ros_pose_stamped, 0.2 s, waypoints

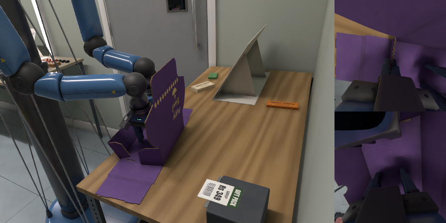R 432 -21 23, -1 14 -99, 100 4 0, 55. L 449 102 30, 28 1 -96, 4 -100 0, 7. Base. Camera 828 -641 513, -40 79 -47, 91 40 -10
right_pose: {position: {x: 0.4318, y: -0.0207, z: 0.0228}, orientation: {x: -0.691, y: -0.720, z: -0.048, w: 0.050}}
right_gripper: {position: 0.0552}
left_pose: {position: {x: 0.4487, y: 0.1019, z: 0.0301}, orientation: {x: -0.989, y: -0.019, z: -0.144, w: 0.001}}
left_gripper: {position: 0.0067}
base: {forward: 0.0000, left: 0.0000, turn_left: 0.000}

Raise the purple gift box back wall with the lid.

right_pose: {position: {x: 0.4317, y: -0.0299, z: 0.0505}, orientation: {x: -0.691, y: -0.720, z: -0.047, w: 0.050}}
right_gripper: {position: 0.0522}
left_pose: {position: {x: 0.4493, y: 0.1025, z: 0.0268}, orientation: {x: -0.990, y: -0.018, z: -0.139, w: 0.002}}
left_gripper: {position: 0.0057}
base: {forward: 0.0005, left: 0.0000, turn_left: 0.000}
